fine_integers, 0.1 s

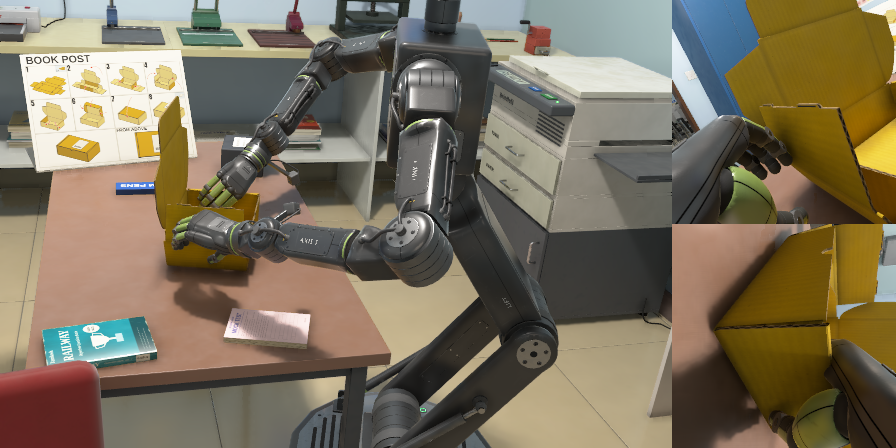R 472 -91 24, 66 10 -74, -5 99 9, 4, tips 15 39 122, 19 57 124, 4 58 124, -12 60 122, -28 61 109. L 433 205 78, 38 -48 -79, -80 26 -54, 42, tips 14 -18 124, 21 -76 126, 4 -76 126, -12 -76 122, -28 -78 109. Base. Camera 138 1577 762, 3 -91 -40, -100 -6 8
47196,-9064,2409,-183,24154,1348,376,1455,3889,12232,1926,5684,12397,447,5846,12391,-1248,5963,12187,-2765,6122,10935,43331,20526,7810,-15886,24447,-9867,4216,1445,-1841,12432,2105,-7558,12574,408,-7555,12565,-1243,-7599,12159,-2754,-7796,10942,0,0,0

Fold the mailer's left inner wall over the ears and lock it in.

47046,-9008,1223,-255,23718,1287,0,1905,6780,10675,1952,4226,11787,472,5135,12078,-1214,5512,12009,-2704,5977,10900,43764,19145,8038,-13914,24339,-10742,4565,1460,-1825,12434,2105,-8058,12574,410,-7646,12563,-1242,-7693,12160,-2756,-7818,10941,-6,9,-1
